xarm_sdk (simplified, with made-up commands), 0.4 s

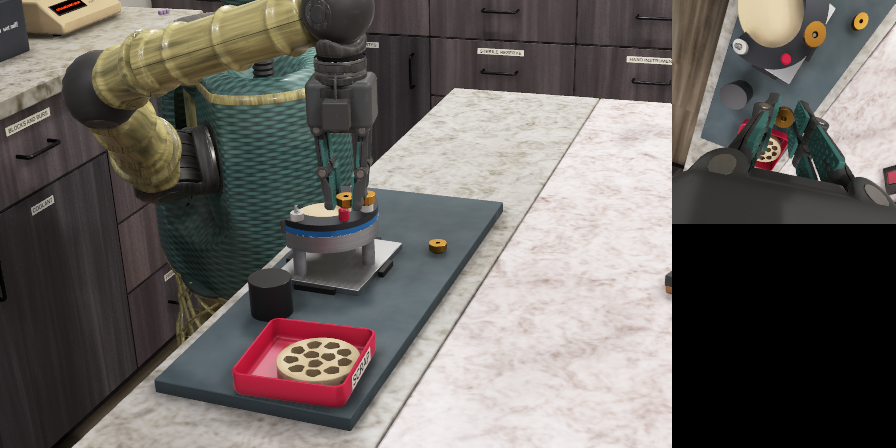R 865 -123 1197, 1 -1 -100, 50 87 0, 21. Camera 2058 -535 1700, -87 29 -40, 34 94 -5
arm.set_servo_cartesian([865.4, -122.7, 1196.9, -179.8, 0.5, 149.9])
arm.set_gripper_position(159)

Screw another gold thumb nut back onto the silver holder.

arm.set_servo_cartesian([781.7, -157.6, 1189.7, -180.3, -0.2, 201.8])
arm.set_gripper_position(8)
